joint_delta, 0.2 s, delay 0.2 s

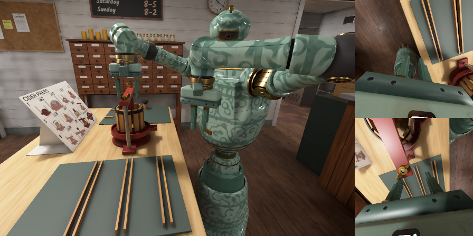R joints 120 11 -96 67 -110 119 -47, 548 -47 279, 0 0 -100, -90 45 0, 57. L joints 132 55 -110 119 -104 106 -121, 416 243 228, 1 0 -100, 53 -85 0, 22. Torso joints 296. Base. Camera 727 628 442, -48 -80 -36, -86 51 2

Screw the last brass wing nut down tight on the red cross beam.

R507578505589491507414501 L500501500499500500499500 B500500500
